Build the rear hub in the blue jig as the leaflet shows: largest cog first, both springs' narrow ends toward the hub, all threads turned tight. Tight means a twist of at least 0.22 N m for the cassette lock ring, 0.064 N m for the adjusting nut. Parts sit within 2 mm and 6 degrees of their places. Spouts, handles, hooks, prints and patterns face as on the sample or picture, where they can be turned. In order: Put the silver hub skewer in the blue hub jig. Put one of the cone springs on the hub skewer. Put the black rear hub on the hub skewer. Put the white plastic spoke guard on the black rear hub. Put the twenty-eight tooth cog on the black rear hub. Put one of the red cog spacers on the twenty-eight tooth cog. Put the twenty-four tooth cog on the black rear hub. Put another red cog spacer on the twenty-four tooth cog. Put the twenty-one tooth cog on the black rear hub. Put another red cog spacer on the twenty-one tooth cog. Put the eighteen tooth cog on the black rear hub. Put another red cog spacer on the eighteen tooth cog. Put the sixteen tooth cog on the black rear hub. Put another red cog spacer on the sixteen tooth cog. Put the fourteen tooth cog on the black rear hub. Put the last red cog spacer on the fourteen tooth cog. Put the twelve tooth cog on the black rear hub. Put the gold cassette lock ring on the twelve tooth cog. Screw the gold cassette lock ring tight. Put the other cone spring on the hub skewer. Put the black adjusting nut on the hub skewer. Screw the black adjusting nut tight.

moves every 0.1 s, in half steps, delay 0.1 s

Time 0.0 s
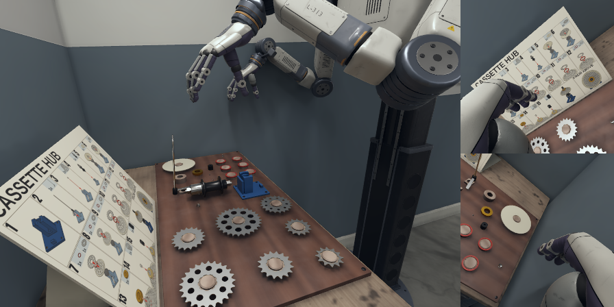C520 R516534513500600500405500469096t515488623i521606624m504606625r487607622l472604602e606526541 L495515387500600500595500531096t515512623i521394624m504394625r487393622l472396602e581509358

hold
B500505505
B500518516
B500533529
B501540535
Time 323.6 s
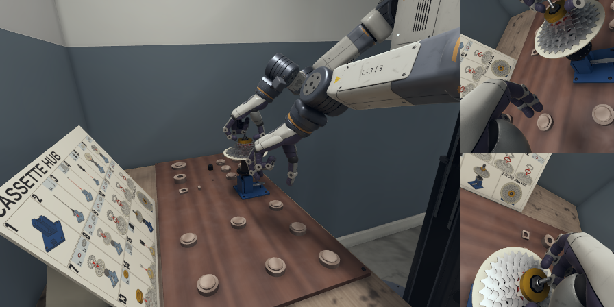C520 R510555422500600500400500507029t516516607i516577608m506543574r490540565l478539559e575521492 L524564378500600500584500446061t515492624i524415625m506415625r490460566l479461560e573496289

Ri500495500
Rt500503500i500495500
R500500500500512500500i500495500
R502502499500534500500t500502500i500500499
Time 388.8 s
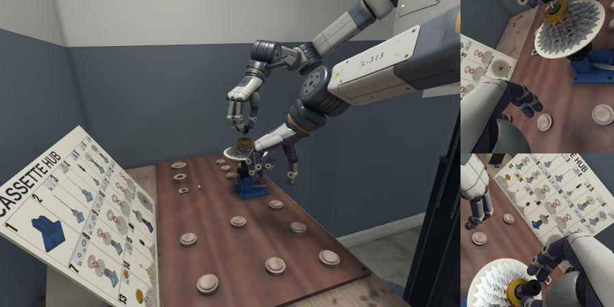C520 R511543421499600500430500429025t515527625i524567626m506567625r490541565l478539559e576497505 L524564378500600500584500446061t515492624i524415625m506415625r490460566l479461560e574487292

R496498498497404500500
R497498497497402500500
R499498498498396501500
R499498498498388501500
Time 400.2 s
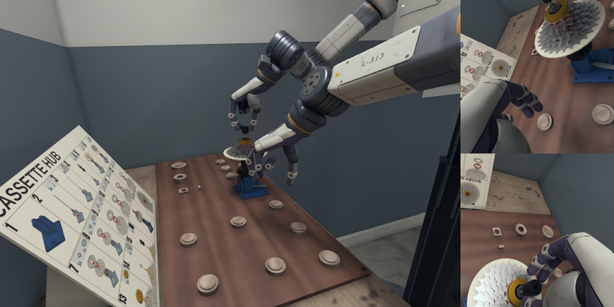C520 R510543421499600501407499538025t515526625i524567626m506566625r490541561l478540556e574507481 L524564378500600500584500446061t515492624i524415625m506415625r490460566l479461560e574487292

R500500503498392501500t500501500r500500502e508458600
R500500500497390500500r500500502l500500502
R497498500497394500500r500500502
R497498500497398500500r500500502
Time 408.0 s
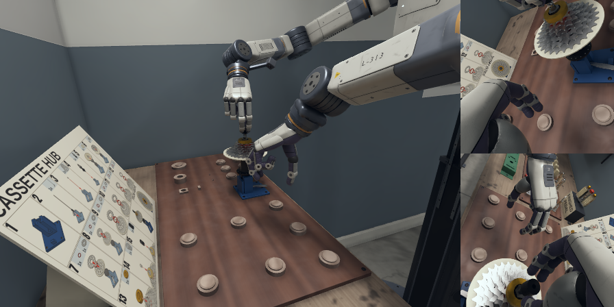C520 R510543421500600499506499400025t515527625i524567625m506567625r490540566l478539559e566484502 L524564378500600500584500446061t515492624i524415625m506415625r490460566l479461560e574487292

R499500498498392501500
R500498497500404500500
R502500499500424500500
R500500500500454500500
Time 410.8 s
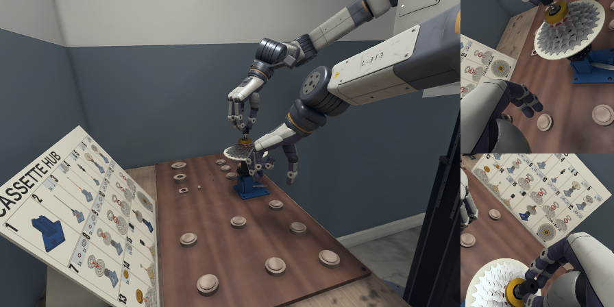C520 R510543421499600499409499458012t513532624i524559626m506557625r490541560l478540554e573491506 L524564378500600500584500446061t515492624i524415625m506415625r490460566l479461560e574487292

R500500497502612499500e489548412
R500500497502612499500
R500500497502610499500
R502502499502596499500
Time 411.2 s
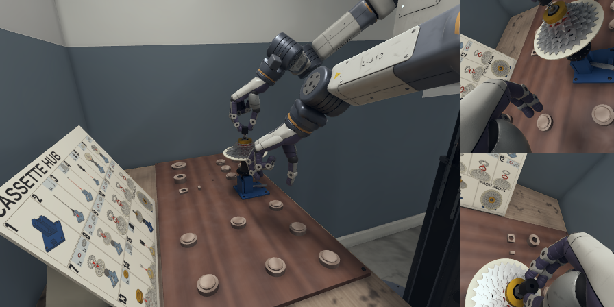C520 R510543421498600499405499532012t513532624i524559626m506557625r490541560l478540554e572501491 L524564378500600500584500446061t515492624i524415625m506415625r490460566l479461560e574487292

R502500499503578497500e489510415
R502500499503546497500
hold
R501502502502504499500
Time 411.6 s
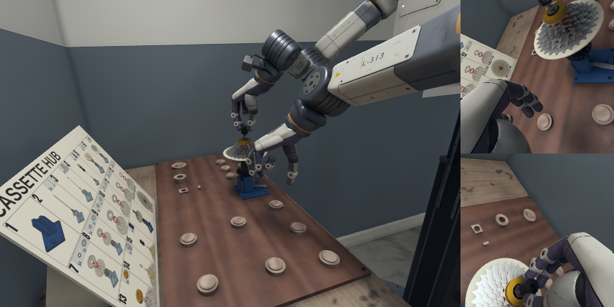C520 R510543421499600500429499571012t513532624i524559626m506557625r490541560l478540554e570505475 L524564378500600500584500446061t515492624i524415625m506415625r490460566l479461560e574487292

hold
R502500499
hold
hold
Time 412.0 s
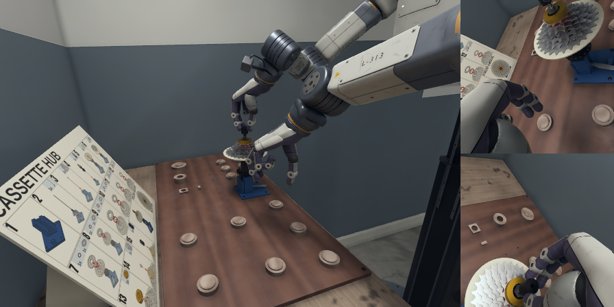C520 R510543421499600501430499571012t513532624i524559626m506557625r490541560l478540554e570505474 L524564378500600500584500446061t515492624i524415625m506415625r490460566l479461560e574487292

hold
Rt502504499i499497499m500499500
Rt500501500i500499500m500499500
Rt500498500i500502500m500502500
R500500500500496500500t500496500i500504500m500504500
R500500500500474500500t501494500i500509500m500509500r500500501l500500501
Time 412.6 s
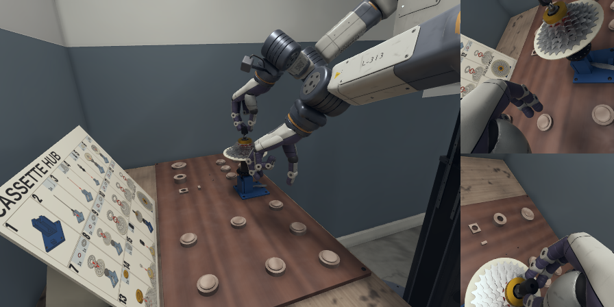C520 R510543421499600501429499571014t513530625i524561626m506558625r490541560l478540554e570505474 L524564378500600500584500446061t515492624i524415625m506415625r490460566l479461560e574487292

R500500500500448500500t501496500i499508499m500509500r500500503l500500502
R500500503500420500500t501499500i500504499m500508500r500500504l500500503e507482583
R500500503498402501500i500500499m500502500l500500502
R500500503498392501500t501501500i500498500r500500502l500500502
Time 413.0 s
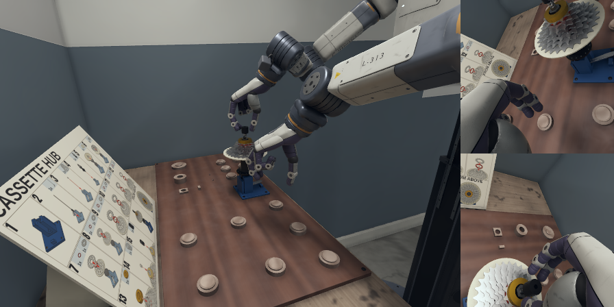C520 R510543421499600501407499537027t514526625i524568625m506568625r490541563l478540557e571503483 L524564378500600500584500446061t515492624i524415625m506415625r490460566l479461560e574487292

R500500503500388500500m500498500r500500502e510456599
R498498501500390500500r500500502l501500501
R498498501497390500500
R499498498497398500500l501499501
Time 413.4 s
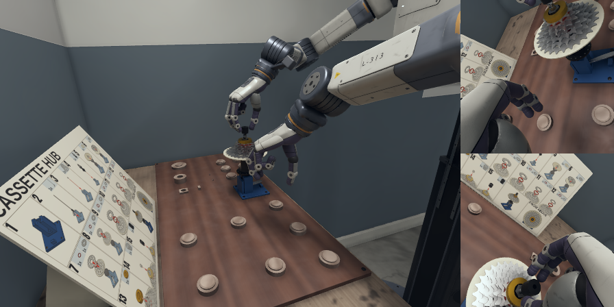C520 R510543421499600501407499462025t515527625i524567625m506567625r490541565l478540558e573495502 L524564378500600500584500446061t515492624i524415625m506415625r490460566l479461560e574487292

R497498503497406500500
R498500501497414500500
R497500500497420500500
R499498498497420500500
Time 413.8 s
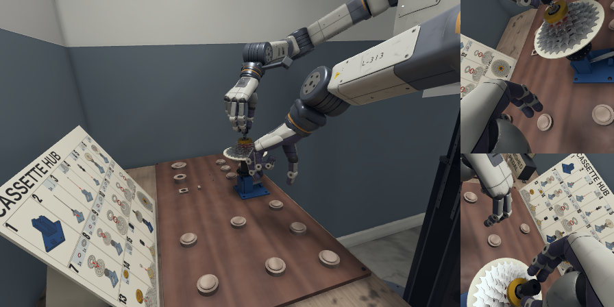C520 R510543421499600499449499414025t515527625i524567625m506567625r490540566l479539559e570485509 L524564378500600500584500446061t515492624i524415625m506415625r490460566l479461560e574487292

R499498498500418500500
R499498498500410500500
R499500498500402500500
R499500498498394501500
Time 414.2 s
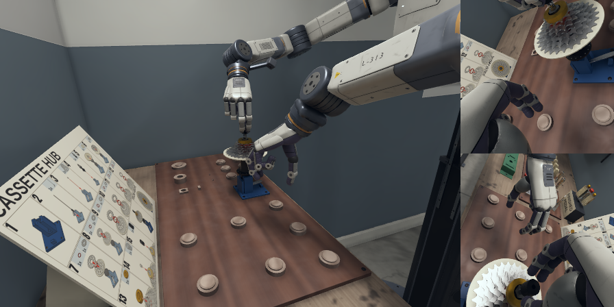C520 R510543421500600499505499400025t515527625i524567625m506567625r490540566l479539559e565483502 L524564378500600500584500446061t515492624i524415625m506415625r490460566l479461560e574487292

R499500498498392501500
R500500500500402500500e459472391
R500500500502420499500
R500500500502450499500
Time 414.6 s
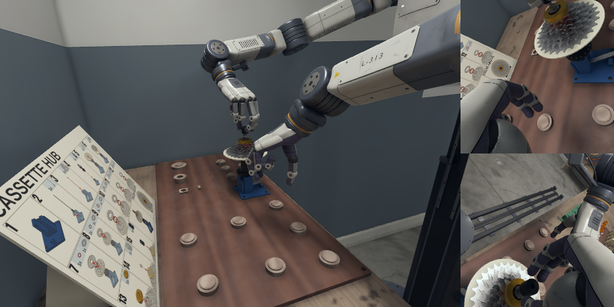C520 R510543421501600498568498427025t515527625i524567625m506567625r490540566l479539559e557481482 L524564378500600500584500446061t515492624i524415625m506415625r490460566l479461560e574487292

hold
R500500503501496502500
R500500503
hold
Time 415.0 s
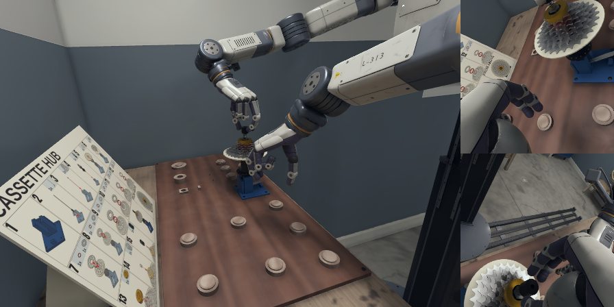C520 R510543421501600498578498438025t515527625i524567625m506567625r490540566l479539559e555479473 L524564378500600500584500446061t515492624i524415625m506415625r490460566l479461560e574487292

hold
Rt500504500i500497500m500497500
Rt500506500i500495500m500496500
Ri500495500m500496500
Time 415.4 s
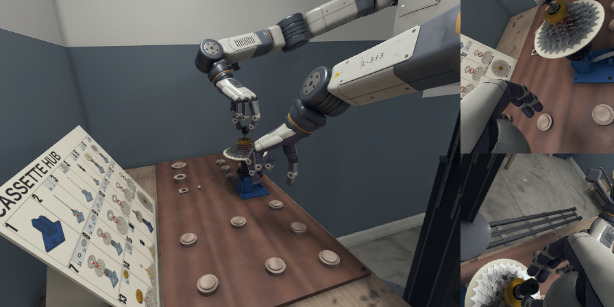C520 R510543421501600498578498438022t515528625i524565625m506565625r490540566l479539559e555479474 L524564378500600500584500446061t515492624i524415625m506415625r490460566l479461560e574487292

R500500500500504500500t500505500i500495500m500496500
R500500500500526500500t500500499i500495500m500496500
R500502500500552500500i500499500m500496501
R503502503500582500500m500495500e526520600
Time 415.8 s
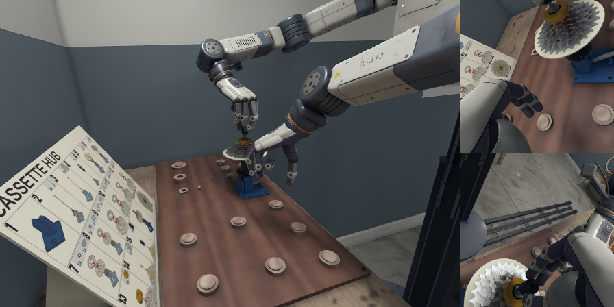C520 R510543421501600499571498429014t514531625i524560626m506560625r490540566l479539559e555479476 L524564378500600500584500446061t515492624i524415625m506415625r490460566l479461560e574487292

R503500503500600500500t501500500m500495500
R503498503500608500500i500498499m500499499
R502498499498606501500t501505499i499496499m500498499
R502500499498598501500t501507498r500500497l500500498
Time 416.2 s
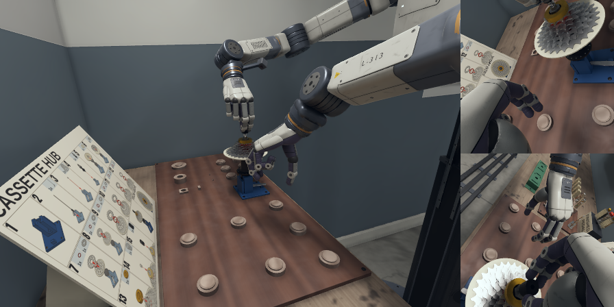C520 R510543421500600499511499401014t515529624i524560625m506558626r490540566l479539559e562483496 L524564378500600500584500446061t515492624i524415625m506415625r490460566l479461560e574487292

R502500499498588501500m500497499e525488555
R500500500500582500500t501506499i500497499r500500497l501500497
R502500499500578500500t501505499r500500497
R502500499497582500500l501501498e521532506
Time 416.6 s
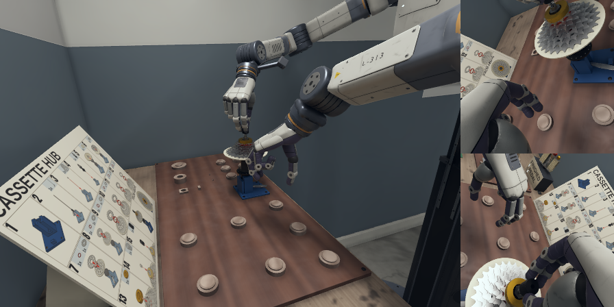C520 R510543421499600500452499412013t514531624i524559625m507557626r490540563l479539557e568481508 L524564378500600500584500446061t515492624i524415625m506415625r490460566l479461560e574487292

R502500499498588501500r500501498l500501498
R500500500500598500500
R499500498500606500500
R500500497500612500500t502506499r500501498l500500499
